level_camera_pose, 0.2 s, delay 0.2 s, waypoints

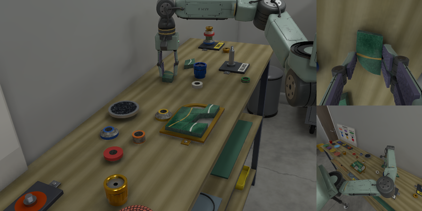R 13 492 1157, 0 100 0, -98 0 19, 41. Base. Camera 526, -3 49 87, 100 6 0
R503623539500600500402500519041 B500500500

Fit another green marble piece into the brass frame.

R504612537500600500402500519034 B500501500
